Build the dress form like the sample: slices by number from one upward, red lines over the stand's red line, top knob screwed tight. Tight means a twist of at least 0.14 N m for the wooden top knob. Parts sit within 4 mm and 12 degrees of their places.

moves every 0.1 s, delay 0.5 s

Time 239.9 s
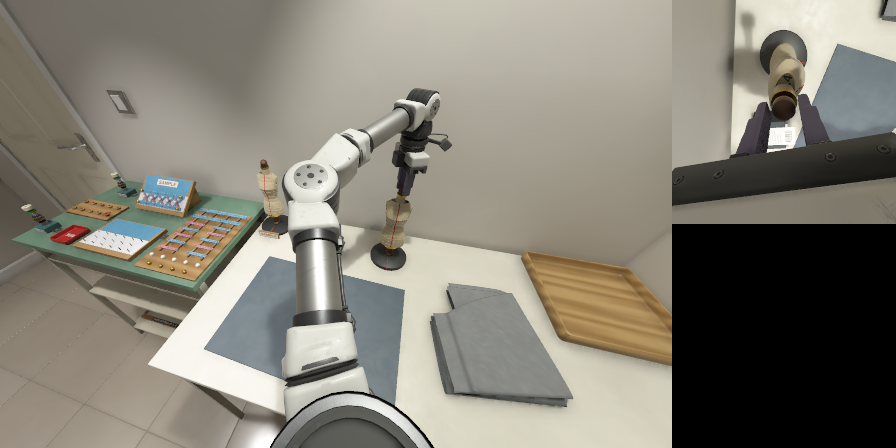C541 R552595392500600499529499404032e493556328 E509540

R500500500500448500500
R500500500500448500500
R500500500500448501500
R500500500500448501500
R500500500500450500500
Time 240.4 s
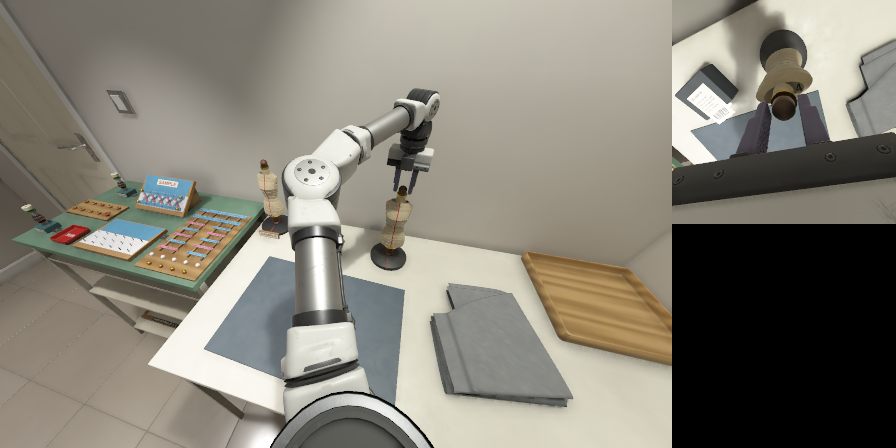C541 R552595392500600499595500470032e493554327 E509540

R500500500500457500500
R500500500500467500500
R500500500500481500500
R500500500
hold
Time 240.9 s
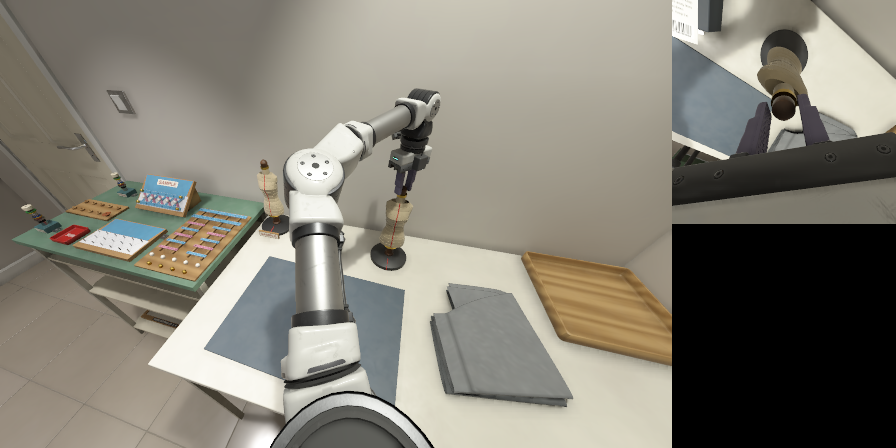C541 R552595393500600500578501562032e494551326 E509540

hold
R500500500500500500492
hold
hold
hold
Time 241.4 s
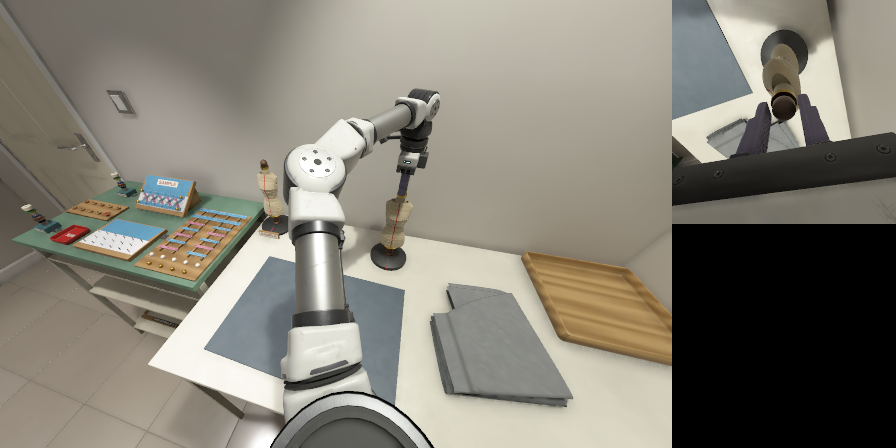C541 R552595393500600499538501592032e494549325 E509540

hold
R500500500500500500492
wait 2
R500500500500507500500
R500501500500519500500
R500501500500532500500
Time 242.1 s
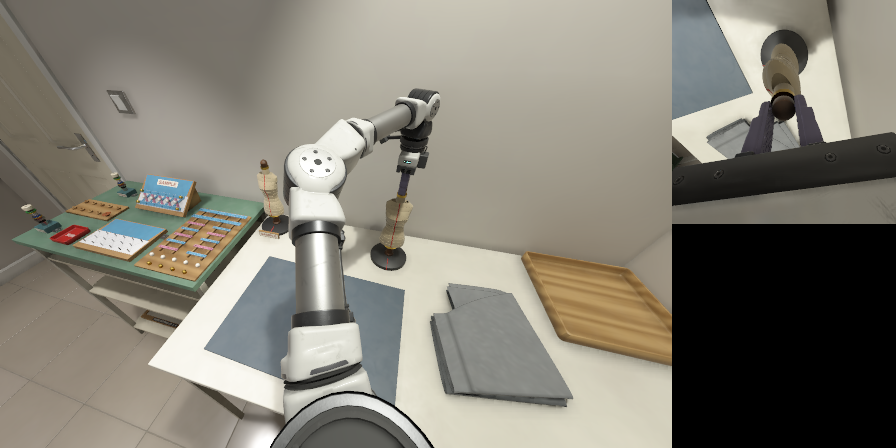C541 R552595393500600499539501592024e494549325 E509540

R500502500500542500500
R500502500500548500500
R500502500500550499500
R500502500500550499500
R500502500500550500500
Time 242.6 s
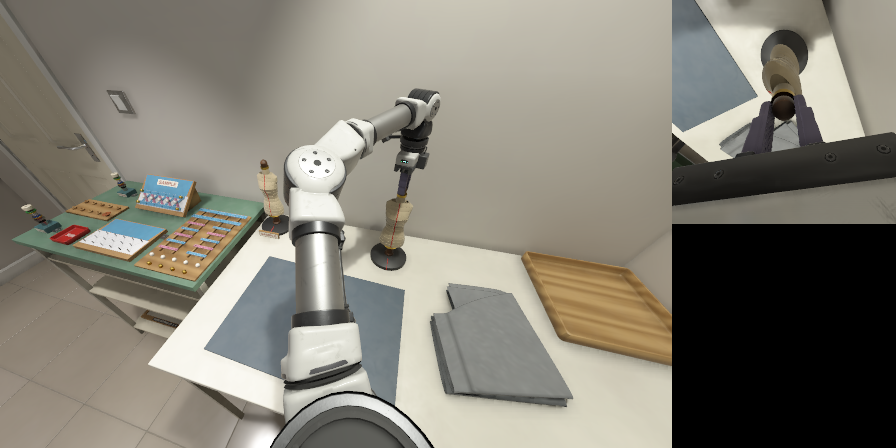C541 R552595393500600499556501583024e494550325 E509540

R500502500500550500500
R500502500500550500500
R500502500500551500500
R500502500500551500500
R500502500500550500500
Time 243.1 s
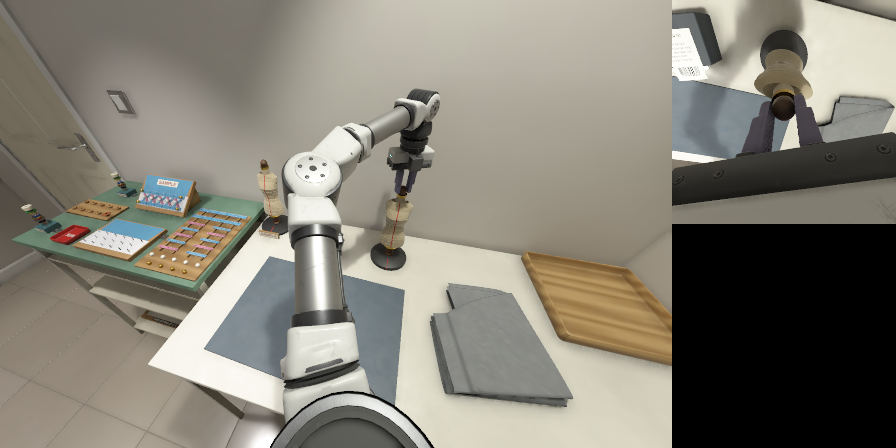C541 R552595393500600500600500508024e493553326 E509540

R500502500499550500500
R500502500499550500500
R500502500500550500500
R500502500500550500500
R500502500500551500500
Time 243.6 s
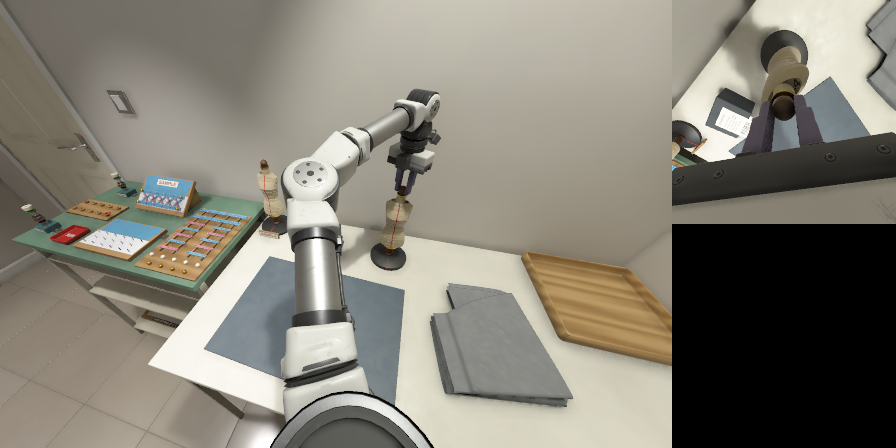C541 R552595393500600500565500424024e493555327 E509540

R500502500500551500500
R500502500500551500500
R501501500500546500500
R501501500500538500500
R500501500500526500500
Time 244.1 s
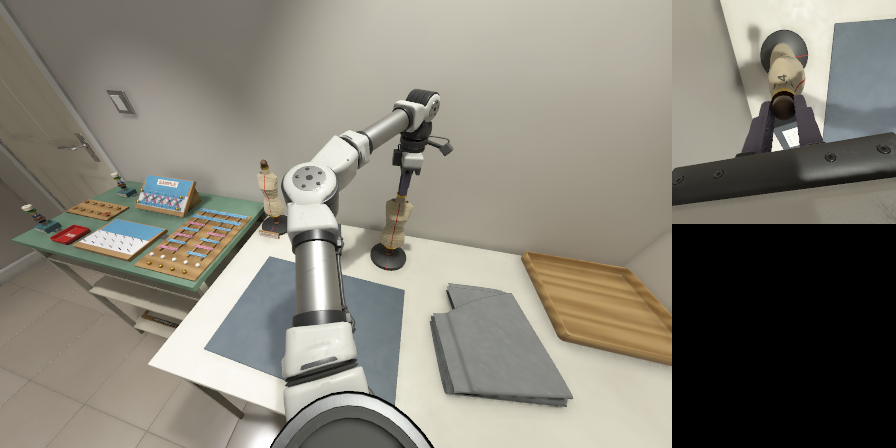C541 R552596393500600500478500402024e493558328 E509540

R500501501500512500500
hold
hold
R500501500500501500526
hold
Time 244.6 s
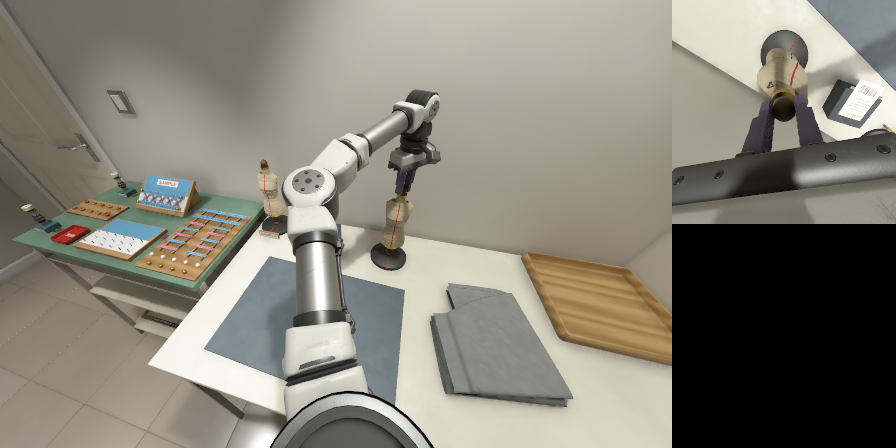C541 R552596393500600500414500449024e492560329 E509540

hold
hold
hold
hold
R500499500
R500494500
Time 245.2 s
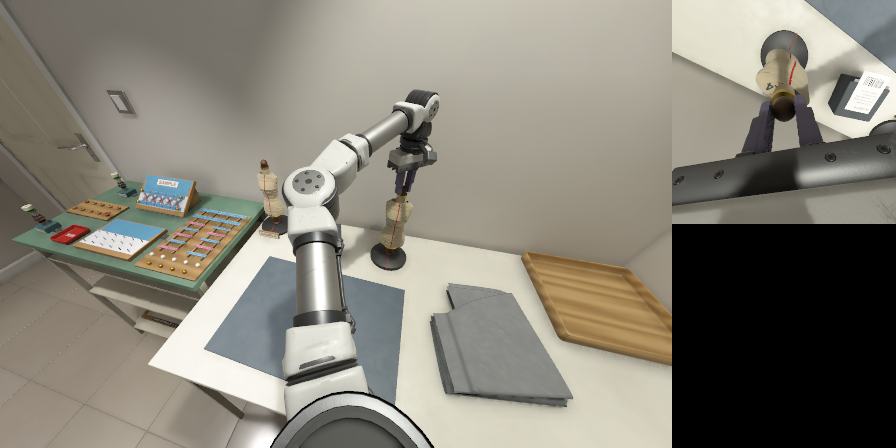C541 R552596393500600499411500454028e493560329 E509540

R500487500
R500477500
R498469498
R492470491
R484476483
R474484476
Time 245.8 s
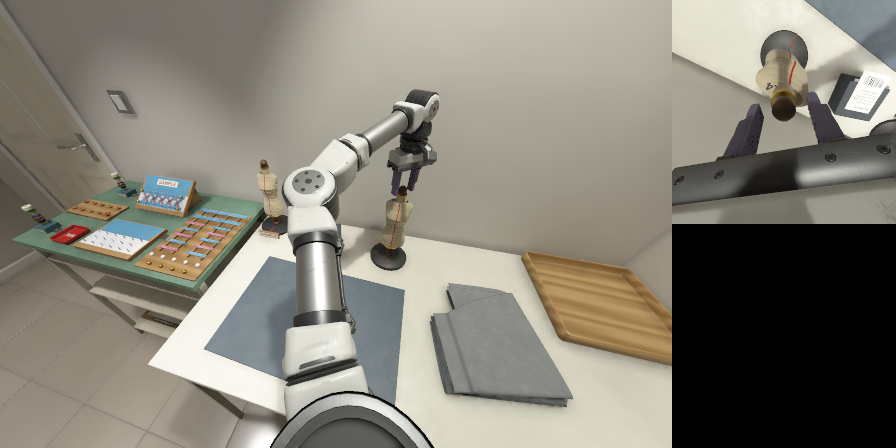C541 R552595392500600499411500454050e493560329 E509540

R469492470
R469496469
R473497472
R480498480
R488499488
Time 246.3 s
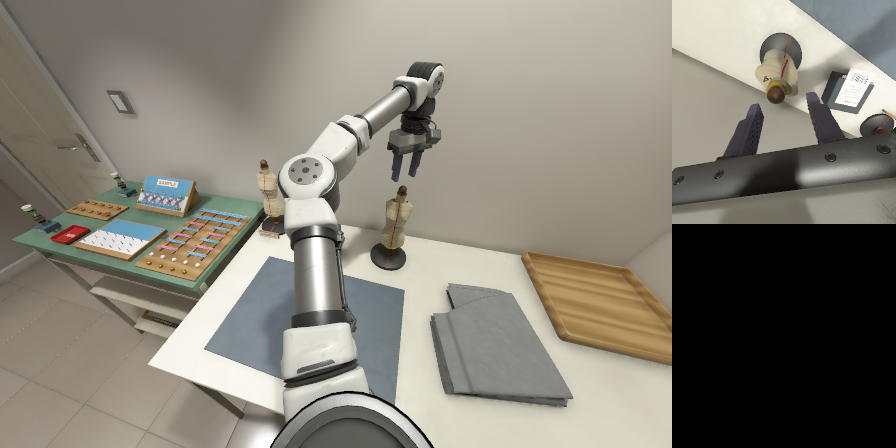C541 R548581389500600500411500455050e491553326 E509540

R495499495
hold
R500500500
hold
hold
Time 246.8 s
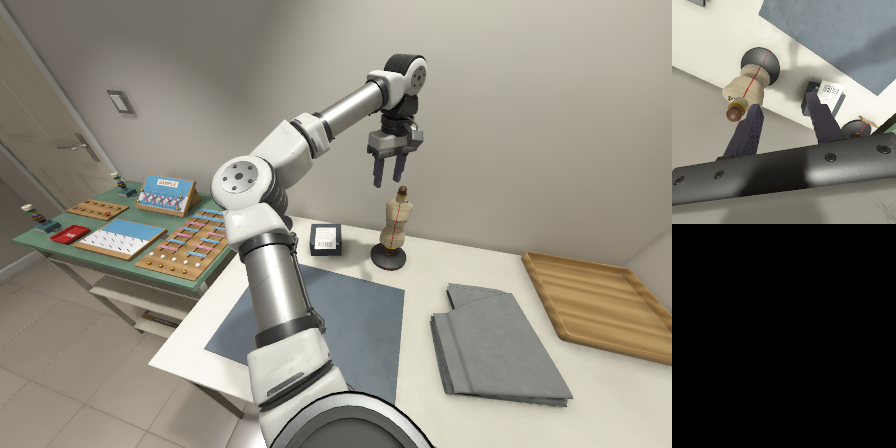C541 R534578374500600500411500454050e470551319 E509540

hold
hold
hold
hold
hold
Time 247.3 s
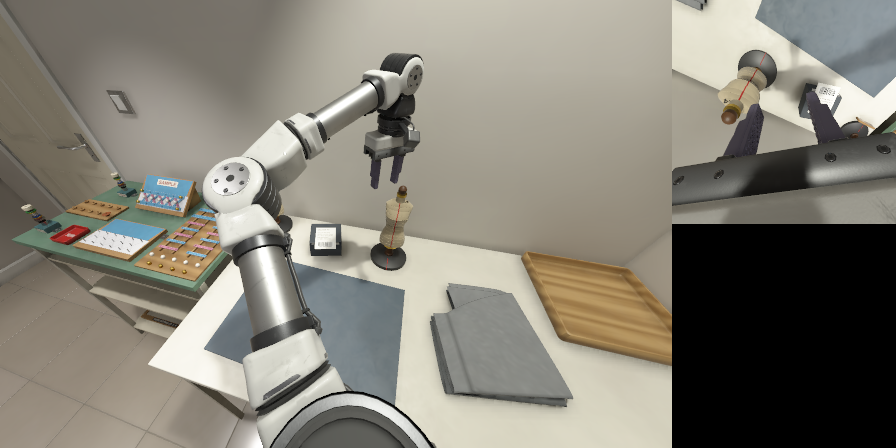C541 R532578373500600499411500454050e469551318 E509540

hold
hold
hold
hold
hold
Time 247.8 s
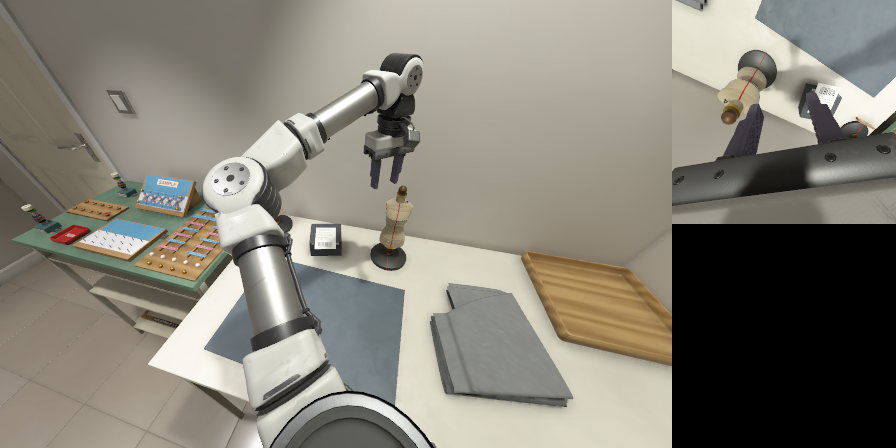C541 R532578373500600499411500454050e469551318 E509540

done
